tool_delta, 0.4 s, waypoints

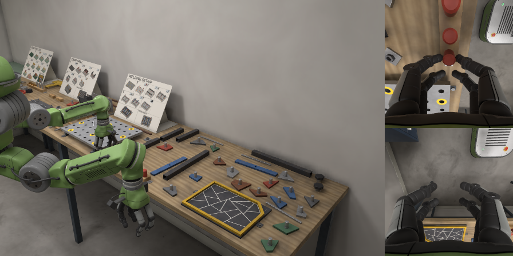R -174 717 846, 0 100 0, -76 0 65, 44, tips 18 -30 146, 18 30 147, -18 30 147, -18 -30 147. L -439 825 1546, 0 100 0, -67 0 -74, 23, tips 18 19 147, 18 -19 146, -18 -14 146, -18 14 146. Base. Camera 873, 0 41 91, 100 0 0

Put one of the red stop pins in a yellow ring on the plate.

R500500500500500500501t500501500i500500500m500500500r500500500 L500500500500500500480t500473487i500538480m500533480r500467480
